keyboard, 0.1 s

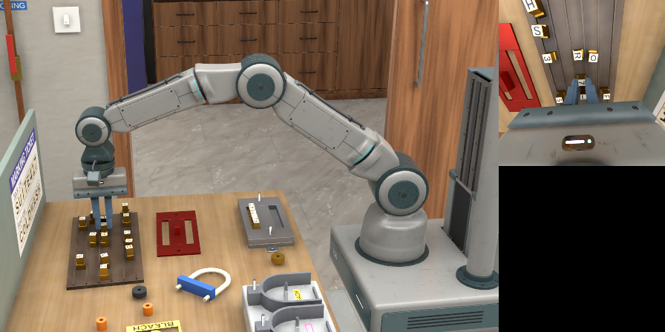R -319 701 1347, 0 100 1, -98 0 -18, 12. Base. Camera 737, 0 39 92, 100 0 0

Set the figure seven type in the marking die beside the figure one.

> r5 x12
